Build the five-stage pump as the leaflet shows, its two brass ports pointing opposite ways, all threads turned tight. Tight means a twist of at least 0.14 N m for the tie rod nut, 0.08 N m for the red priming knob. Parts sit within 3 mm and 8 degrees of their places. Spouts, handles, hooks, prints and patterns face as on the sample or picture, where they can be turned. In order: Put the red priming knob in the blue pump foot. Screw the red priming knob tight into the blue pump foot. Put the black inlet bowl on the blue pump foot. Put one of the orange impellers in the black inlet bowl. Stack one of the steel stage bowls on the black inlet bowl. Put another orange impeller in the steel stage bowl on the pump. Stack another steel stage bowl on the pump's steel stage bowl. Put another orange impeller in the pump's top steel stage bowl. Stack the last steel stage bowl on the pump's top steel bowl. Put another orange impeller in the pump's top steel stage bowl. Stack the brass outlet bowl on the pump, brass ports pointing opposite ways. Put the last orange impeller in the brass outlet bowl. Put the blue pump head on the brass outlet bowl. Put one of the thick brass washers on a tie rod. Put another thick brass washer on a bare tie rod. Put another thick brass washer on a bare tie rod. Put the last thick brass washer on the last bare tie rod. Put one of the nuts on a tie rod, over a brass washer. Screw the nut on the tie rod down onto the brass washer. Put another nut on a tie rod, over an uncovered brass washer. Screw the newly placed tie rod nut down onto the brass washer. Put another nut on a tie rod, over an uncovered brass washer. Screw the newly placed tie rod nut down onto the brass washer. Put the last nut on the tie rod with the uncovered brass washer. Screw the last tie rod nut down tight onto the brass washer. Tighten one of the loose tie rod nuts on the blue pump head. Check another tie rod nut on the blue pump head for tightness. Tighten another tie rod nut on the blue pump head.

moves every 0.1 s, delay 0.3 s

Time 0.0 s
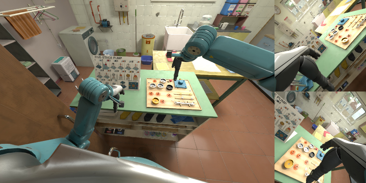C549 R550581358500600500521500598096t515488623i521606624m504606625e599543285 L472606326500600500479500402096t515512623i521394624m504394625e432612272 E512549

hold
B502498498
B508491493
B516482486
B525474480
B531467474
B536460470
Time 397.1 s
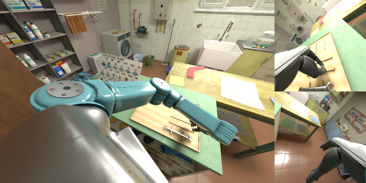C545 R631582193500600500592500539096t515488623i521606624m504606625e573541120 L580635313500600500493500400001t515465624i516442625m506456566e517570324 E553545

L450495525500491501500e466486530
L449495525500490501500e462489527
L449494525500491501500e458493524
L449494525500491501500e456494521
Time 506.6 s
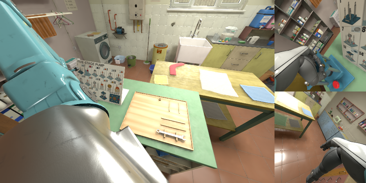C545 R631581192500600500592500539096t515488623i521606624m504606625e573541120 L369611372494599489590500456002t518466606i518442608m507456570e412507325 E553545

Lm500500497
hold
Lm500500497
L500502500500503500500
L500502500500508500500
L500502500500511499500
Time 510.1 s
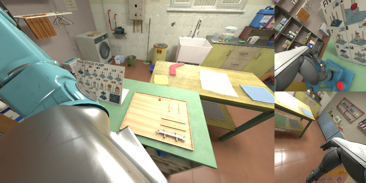C545 R631581192500600500592500539096t515488623i521606624m504606625e573541120 L369611372491599491571500429006t521468607i518439609m507455562e408505319 E553545

Lm499500506
Lt499500500i500501500
hold
hold
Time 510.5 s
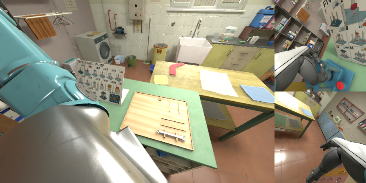C545 R631581192500600500592500539096t515488623i521606624m504606625e573541120 L369611372491599491571500429010t518471606i517435608m507457570e408505319 E553545

L501491501500501500500
L501482502
L501478501
L501481500
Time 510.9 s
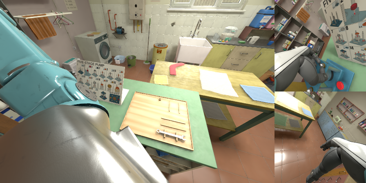C545 R631581192500600500592500539096t515488623i521606624m504606625e573541120 L369611372491599491571500429010t518471607i517435608m506457573e408505319 E553545

L500488500
hold
Lm500500501
hold
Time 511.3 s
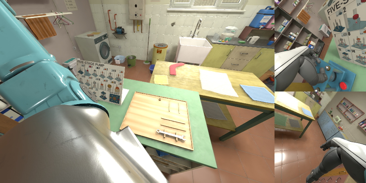C545 R631581192500600500592500539096t515488623i521606624m504606625e573541120 L369603372491599492570500429010t518471607i517435608m506457573e413499319 E553545

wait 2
L500490500t499505500i499495499
L501480499500499500500t499511500i499489499
L503477498500497500500t498514503i498485503
L506479497501495500500t497515509i498485509
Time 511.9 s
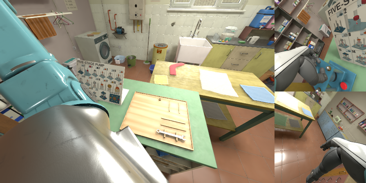C545 R631581192500600500592500539096t515488623i521606624m504606625e573541120 L369602372491599491570500429010t518471607i517435608m506457574e414498320 E553545

L507481497501494499500t498510508
L506481497501494499500e555497534
L508479491501494499500t499503502e552498527
L511477476502494498500t500501501e539490506
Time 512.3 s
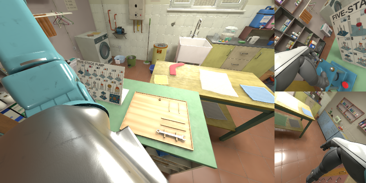C545 R631581192500600500592500539096t515488623i521606624m504606625e573541120 L370594371492599492573500431031t516484610i515420612m506457574e424492323 E553545

L510480460503496496500e525485493
L507491451503501496500t501500500e517494500
L504503450503506497500e510509513
L500511453503508498500e501522522
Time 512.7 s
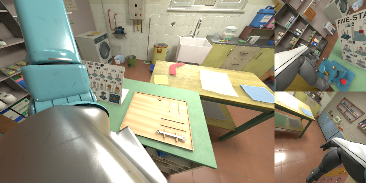C545 R631581192500600499592500539096t515488623i521606624m504606625e573541119 L374585366494600493579500438039t514491616i515416617m506457574e443489330 E553545

L499512460502508498500e491524520
L499510470501507499500e485516510
L499507481501505499500e487507502
L500504492
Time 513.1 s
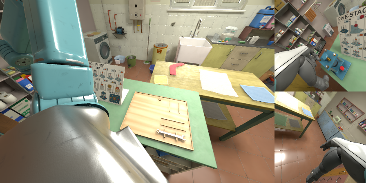C545 R631581192500600500592500539096t515488623i521606624m504606625e573541119 L376584346498600498575500434039t515491616i515416617m506457574e448492335 E553545

hold
hold
L500500500
hold
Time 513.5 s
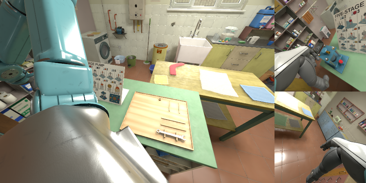C545 R631581192500600500592500539096t515488623i521606624m504606625e573541120 L376587337500600500570500428039t515491616i515416617m506457574e443496337 E553545

hold
hold
hold
hold
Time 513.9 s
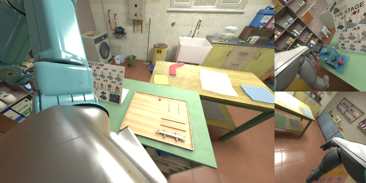C545 R631581192500600500592500539096t515488623i521606624m504606625e573541120 L376587337500600500570500428039t515491616i515416617m506457574e443496337 E553545

hold
hold
hold
hold
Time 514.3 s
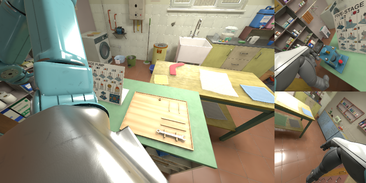C545 R631581192500600500592500539096t515488623i521606624m504606625e573541120 L376587337500600500570500428039t515491616i515416617m506457574e443496337 E553545

done
